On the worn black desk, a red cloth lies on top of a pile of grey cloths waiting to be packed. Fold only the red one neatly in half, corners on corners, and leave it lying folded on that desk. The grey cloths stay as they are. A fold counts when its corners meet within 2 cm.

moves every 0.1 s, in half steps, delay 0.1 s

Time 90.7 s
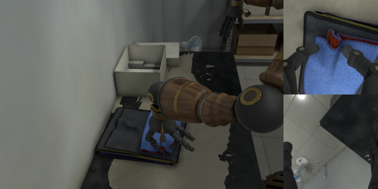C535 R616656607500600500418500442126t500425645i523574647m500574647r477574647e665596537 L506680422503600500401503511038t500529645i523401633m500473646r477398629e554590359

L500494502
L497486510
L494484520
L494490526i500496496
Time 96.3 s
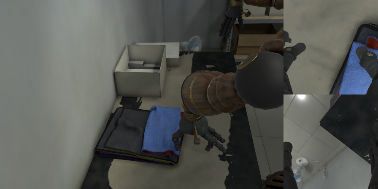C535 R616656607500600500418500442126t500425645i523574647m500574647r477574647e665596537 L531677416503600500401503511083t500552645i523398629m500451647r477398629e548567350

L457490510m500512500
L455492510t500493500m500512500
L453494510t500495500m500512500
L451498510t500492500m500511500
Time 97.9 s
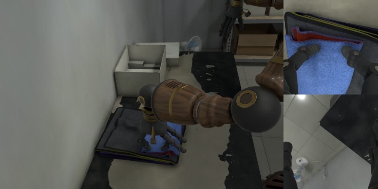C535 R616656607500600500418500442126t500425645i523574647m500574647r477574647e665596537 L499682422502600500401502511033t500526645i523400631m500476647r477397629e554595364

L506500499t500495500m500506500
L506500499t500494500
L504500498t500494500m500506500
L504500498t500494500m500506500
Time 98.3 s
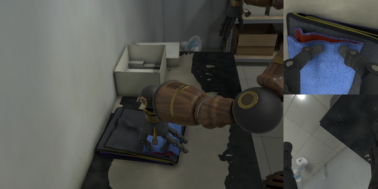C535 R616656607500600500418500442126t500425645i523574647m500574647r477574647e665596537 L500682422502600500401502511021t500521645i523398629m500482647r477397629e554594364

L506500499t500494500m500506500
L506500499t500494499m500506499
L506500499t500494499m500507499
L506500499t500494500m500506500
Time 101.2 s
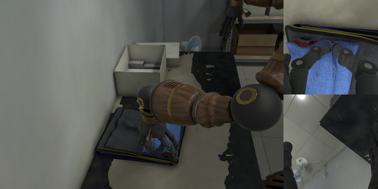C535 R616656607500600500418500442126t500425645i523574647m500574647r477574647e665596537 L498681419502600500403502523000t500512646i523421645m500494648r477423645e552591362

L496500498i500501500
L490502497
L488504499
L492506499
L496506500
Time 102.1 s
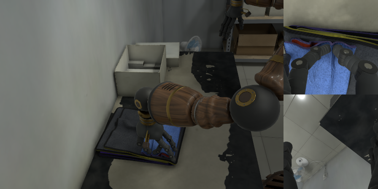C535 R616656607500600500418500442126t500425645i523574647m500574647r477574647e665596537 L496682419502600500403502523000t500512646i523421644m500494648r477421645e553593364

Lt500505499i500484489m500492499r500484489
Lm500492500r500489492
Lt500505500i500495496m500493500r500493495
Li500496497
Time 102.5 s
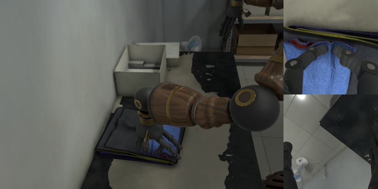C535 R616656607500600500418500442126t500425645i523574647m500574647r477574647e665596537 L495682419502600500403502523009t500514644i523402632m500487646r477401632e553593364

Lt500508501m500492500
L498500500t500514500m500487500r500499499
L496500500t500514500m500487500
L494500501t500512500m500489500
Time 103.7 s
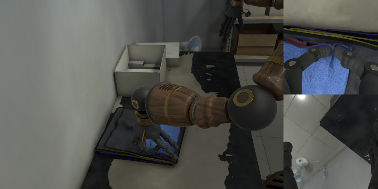C535 R616656607500600500418500442126t500425645i523574647m500574647r477574647e665596537 L493683419502600500403502523001t500513641i523405636m500495639r477407637e552595366

L502484500t500511503i500494495m500485506r500494495
L504476502t500518503i500490492m500477505r500495496
L508472505t500517503i500491493m500480504r500493494
L506482504r500494495
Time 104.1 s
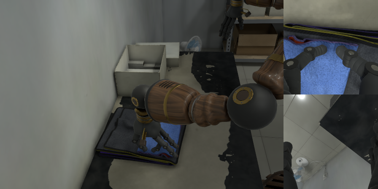C535 R616656607500600500418500442126t500425645i523574647m500574647r477574647e665596537 L493679420502600500403502523028t500524644i523401632m500478646r477406636e551591364

hold
hold
hold
L504502498499500492500t500495500m500504500r500493494
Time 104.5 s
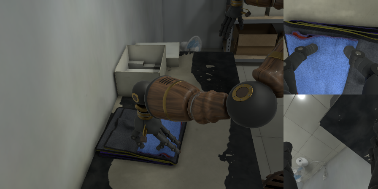C535 R616656607500600500418500442126t500425645i523574647m500574647r477574647e665596537 L494677420502600500403502523043t500531645i523397629m500471647r477404635e550590364

L508506497495500484500t500488500m500512500
L506510499495500484500t500488500m500512500
L504512500495500486500t500497499m500504499r500498498
L502512500497500490500t500489497i500503502m500515495r500501501
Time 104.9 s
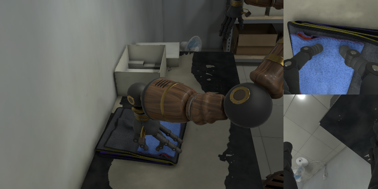C535 R616656607500600500418500442126t500425645i523574647m500574647r477574647e665596537 L495679420514599496404514523022t500521645i523397629m500481646r477398630e551596370

L502512500t500497499i500501500m500504499r500499499
L502512500t500489497i500502502m500514495r500501500
L502510500t500488495i500504504m500516493r500502501
L504506498502500502500t500492497i500504503m500510496r500499500
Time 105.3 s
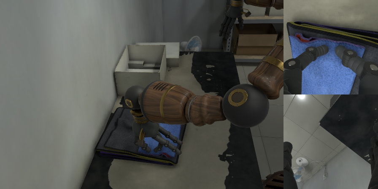C535 R616656607500600500418500442126t500425645i523574647m500574647r477574647e665596537 L496682420516599496404516523000t500512642i523399631m500495641r477402634e551598373

L506502499502500504500t500504501i500500499m500492503r500498498
L506500499502500504500t500511503i500496496m500483506r500496497
L506498497500500504500t500511503i500497497m500485505r500496496
L506498499500500504500t500513503m500488503
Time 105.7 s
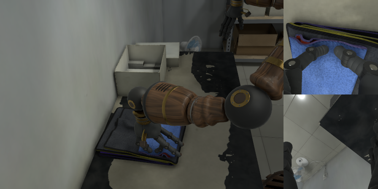C535 R616656607500600500418500442126t500425645i523574647m500574647r477574647e665596537 L497682420513599497404513523016t500518643i523403634m500484646r477400631e552597370

L504500498502500504500t500511502
L506500499t500513502m500493501
L506500499500500502500t500511501i500495496m500495500
L504500498500500502500t500512500m500492500
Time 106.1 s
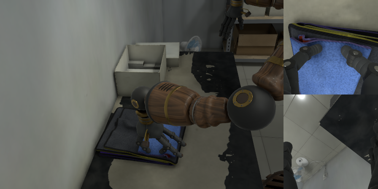C535 R616656607500600500418500442126t500425645i523574647m500574647r477574647e665596537 L498682420511599497403511523034t500529645i523405635m500477647r477398629e552596367

L506500497i500495496m500493500
L506500497502500502500t500510500i500496496m500491500
L504500498t500510500i500496497m500489500
L506500499t500509500m500489500
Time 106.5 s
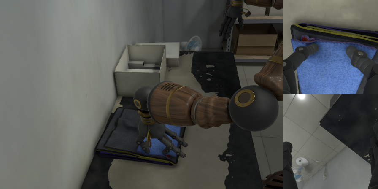C535 R616656607500600500418500442126t500425645i523574647m500574647r477574647e665596537 L499682419509600498403509523050t500537645i523400632m500470646r477398629e553594365

L506502499500500500500t500509499m500488500
L506502499500500502500m500490500
L506500499t500507499m500489500
L506500499t500505500
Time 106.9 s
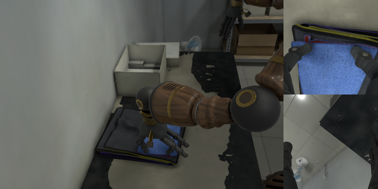C535 R616656607500600500418500442126t500425645i523574647m500574647r477574647e665596537 L501682419508600498403509523068t500544644i523398629m500458646r477398629e553594364

L506500499t500504500m500497500
L506500499t500497501m500505501
L504500498500500502500t500490500i500504503m500514499r500502502
L504500498t500484500i500506505m500521498r500504504
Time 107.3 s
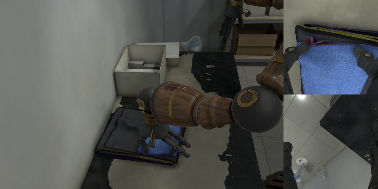C535 R616656607500600500418500442126t500425645i523574647m500574647r477574647e665596537 L502682419507600498403508523066t500544645i523398630m500460646r477398629e553593363

L504498498t500486499r500505504
L504490498500500498500t500494500i500501501m500505500r500503502
L504482500t500506500i500497498m500489501r500498499
L507476507501494506500t500512501i500495496m500481502r500495496
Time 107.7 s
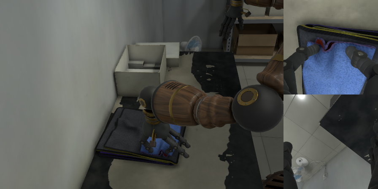C535 R616656607500600500418500442126t500425645i523574647m500574647r477574647e665596537 L503680419508600498403508523046t500535644i523401632m500471645r477401632e553591361

L511472511503490512500t500512500m500484501
L511482509503492508500
Lt500504500m500496500
hold
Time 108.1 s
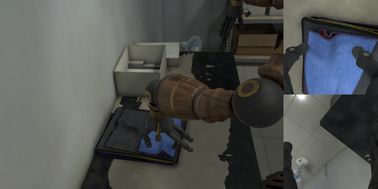C535 R616656607500600500418500442126t500425645i523574647m500574647r477574647e665596537 L504677420502600500402502518072t500546645i523398630m500456647r477398629e551585358

L498500500
hold
hold
L506498497500506500500t500491500m500508500
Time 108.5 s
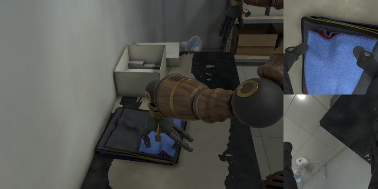C535 R616656607500600500418500442126t500425645i523574647m500574647r477574647e665596537 L504677420502600500402502518074t500547645i523398630m500455647r477398629e551585358

L512500495500510500500t500488500m500512500
L512504495500508500500t500488500m500512500
L508504497t500488500m500512500
Lt500499500m500502500
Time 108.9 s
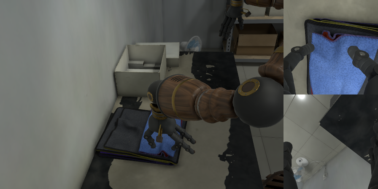C535 R616656607500600500418500442126t500425645i523574647m500574647r477574647e665596537 L506677419502600500403502523049t500535645i523398630m500468647r477398629e551583357

L502500500t500493499i500501501m500511498r500502502
Lt500496500i500500499m500504500r500499500
Lt500495500m500504500
Lt500497500i500499499m500504500r500500499
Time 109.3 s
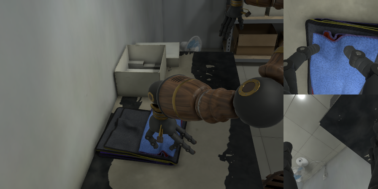C535 R616656607500600500418500442126t500425645i523574647m500574647r477574647e665596537 L506677419502600500403502523038t500530645i523400632m500474646r477397629e551584357

Lt500489497i500500499m500517495r500503502
L500500500t500497499i500497497m500504499r500499499
L498506500t500500501i500496496m500495501r500498498
L496514500i500498498r500497498
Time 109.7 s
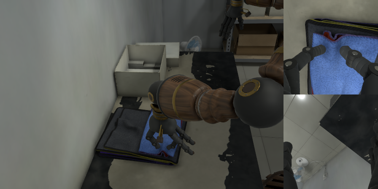C535 R616656607500600500418500442126t500425645i523574647m500574647r477574647e665596537 L506678420502600500403502523026t500525644i523402633m500481645r477401633e552585357

L492516501r500496496
L490514503t500501500i500495496m500497501
L490512503
L490510501i500493494
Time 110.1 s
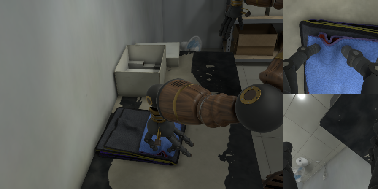C535 R616656607500600500418500442126t500425645i523574647m500574647r477574647e665596537 L504681420502600500403502523034t500527645i523401632m500475647r477398629e554590359

L492506503i500496497
L494506501
L496506500
L498504500t500505501m500496500
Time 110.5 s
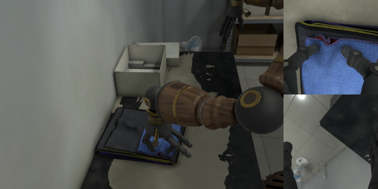C535 R616656607500600500418500442126t500425645i523574647m500574647r477574647e665596537 L503683420502600500403502523034t500526645i523397629m500474647r477397629e554593361

Lt500516500m500486499
Lt500528500m500475499
Lt500538497m500465497
Lt500536495m500468496
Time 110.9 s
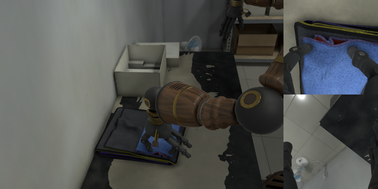C535 R616656607500600500418500442126t500425645i523574647m500574647r477574647e665596537 L503683420502600500403502523079t500548645i523397629m500451646r477397629e555593361

Lt500529494m500488499
Lm500503501
Lt500509497m500508502
Lt500502500
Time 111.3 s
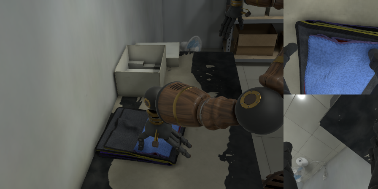C535 R616656607500600500418500442126t500425645i523574647m500574647r477574647e665596537 L503683420502600500403502523116t500573640i523397629m500440645r477397629e555593361

L504500498t500497501m500503501
L506500499t500494503
L506500499t500491503
L506500499t500489503
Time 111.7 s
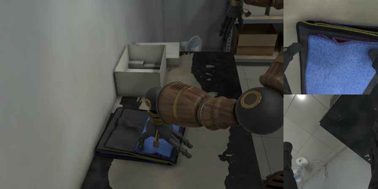C535 R616656607500600500418500442126t500425645i523574647m500574647r477574647e665596537 L503683420502600500403502523110t500571641i523397629m500444646r477397629e555592361

L508500499t500488503
L508500499t500489503
L506500497t500490502
L506500497t500491501
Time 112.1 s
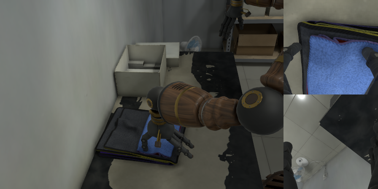C535 R616656607500600500418500442126t500425645i523574647m500574647r477574647e665596537 L505683420502600500403502523098t500560645i523397629m500444646r477397629e555592360

L508500497t500493501
L508500499t500494501
L506500499
L506502499t500496500
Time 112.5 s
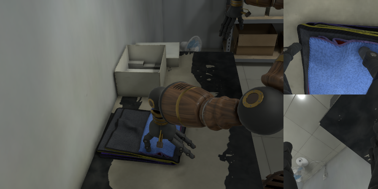C535 R616656607500600500418500442126t500425645i523574647m500574647r477574647e665596537 L506683420502600500403502523094t500556645i523397629m500444646r477397629e555591359

L508502497t500497500
L508500497t500498500
L504492498
L502482498t500499500
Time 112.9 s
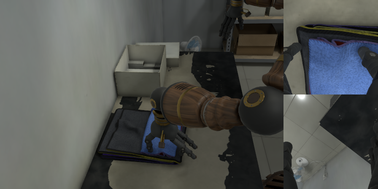C535 R616656607500600500418500442126t500425645i523574647m500574647r477574647e665596537 L507683419502600500403502523094t500556645i523397629m500444646r477397629e555589358

L502472500
L500468500t500501500
L498478502t500502500
L500492500
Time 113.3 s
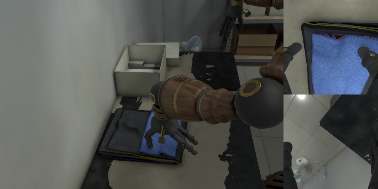C535 R616656607500600500418500442126t500425645i523574647m500574647r477574647e665596537 L507677419502600500403502523094t500555645i523397629m500444646r477397629e552583356

Lt500502500
hold
L500500500500498500500t500496500m500505500
L502496504500486500500t500488500m500512500
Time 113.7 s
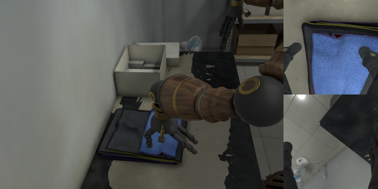C535 R616656607500600500418500442126t500425645i523574647m500574647r477574647e665596537 L508677419502600500403502523094t500556645i523397629m500445646r477397629e551582356

L505494506500472500500m500512500
L507494509500466500500m500512500
L507494509500466500500t500495499m500512500
L507494511500466500500t500496499m500512500
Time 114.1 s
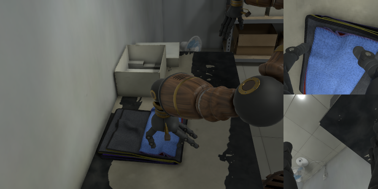C535 R616656607500600500418500442126t500425645i523574647m500574647r477574647e665596537 L509676421502600500400502502071t500546645i523397629m500458646r477397629e551582356

L505496510500466500500t500494500m500512500
L507498509500466500500t500492500m500510500
L507498509500466500500t500488500m500505500
L507498509500466500500t500488500m500504500
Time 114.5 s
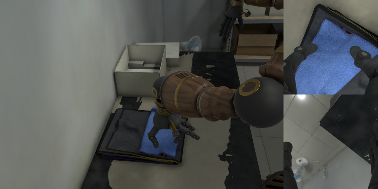C535 R616656607500600500418500442126t500425645i523574647m500574647r477574647e665596537 L510676423502600501404502473048t500538645i523397629m500472647r477397629e552584356

L509498511500466500500t500499500
L509500511500466500500t500495499i500503502m500512497r500502502
L509500513500466500500t500496500i500501500m500501500r500500501
L509500513500468500500t500495500i500499499
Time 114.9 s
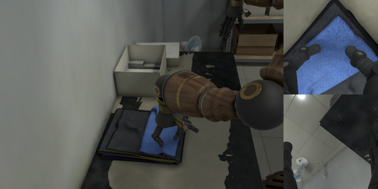C535 R616656607500600500418500442126t500425645i523574647m500574647r477574647e665596537 L512676425502600501413502451036t500533645i523399630m500478645r477398629e552585357

L509500511500468500500t500498500i500498499m500499501
L509500511502466500500t500497500m500497500
L509500513500466500500t500498500m500498500r500498498
L509500511500466500500
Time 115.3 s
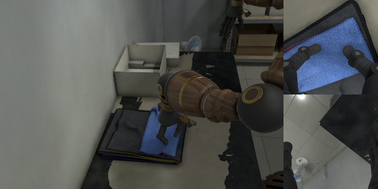C535 R616656607500600500418500442126t500425645i523574647m500574647r477574647e665596537 L514676429501600502430502428036t500528645i523397629m500475646r477399631e554589358

L509500511500466500500
L507502511500466500500
L507502511500466500500
L507506511500466500500
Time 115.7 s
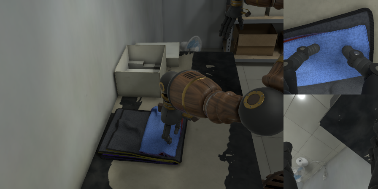C535 R616656607500600500418500442126t500425645i523574647m500574647r477574647e665596537 L516676431501600502452502412036t500528645i523397629m500474646r477399631e556592359

L507510509500470500500
L504508504500482500500
hold
hold
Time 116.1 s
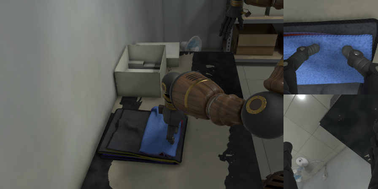C535 R616656607500600500418500442126t500425645i523574647m500574647r477574647e665596537 L516678432501600502465502406036t500528645i523397629m500474646r477399631e558595360

hold
L502512500
L502526500
L502528500
L500520500
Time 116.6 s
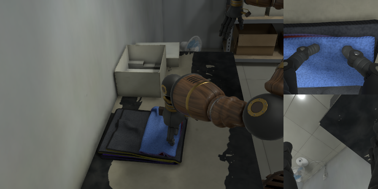C535 R616656607500600500418500442126t500425645i523574647m500574647r477574647e665596537 L516681432501600502465502406036t500528645i523397629m500474646r477399631e560598361

L500510500
hold
hold
Lt500496500m500503500r500498498
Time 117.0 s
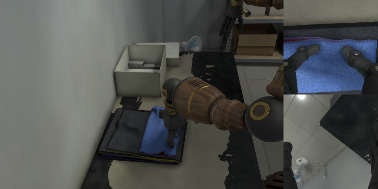C535 R616656607500600500418500442126t500425645i523574647m500574647r477574647e665596537 L516683432501600502465502406035t500528645i523397629m500475646r477399631e561600363

Lm500504500
Lt500495500
Lt500495500m500504500
Lm500504500
Lt500495500m500504500
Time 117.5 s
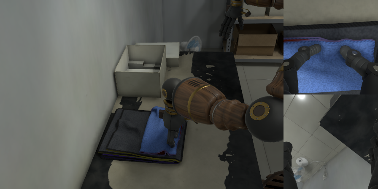C535 R616656607500600500418500442126t500425645i523574647m500574647r477574647e665596537 L516683432501600502465502406028t500523645i523397629m500478646r477399631e561600363

Lt500495500m500504500
Lt500495500m500505500
Lt500495500m500505500
Lt500495500m500505500
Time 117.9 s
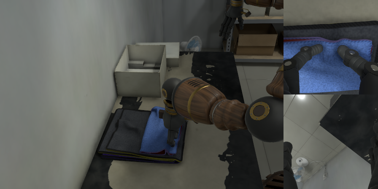C535 R616656607500600500418500442126t500425645i523574647m500574647r477574647e665596537 L516683432501600502465502406021t500519645i523397629m500480647r477399631e561600363

Lt500494500m500506500
Lt500494500m500506500
Lt500494499m500507499
Lt500494499m500508499
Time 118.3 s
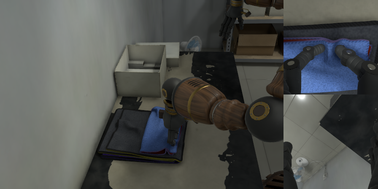C535 R616656607500600500418500442126t500425645i523574647m500574647r477574647e665596537 L516683432501600502465502406014t500515646i523397629m500483648r477399631e561600363

Lt500494500m500508499
Lt500494500m500508499
Lt500498499m500504498
Lt500489495i500501501m500518492r500499499
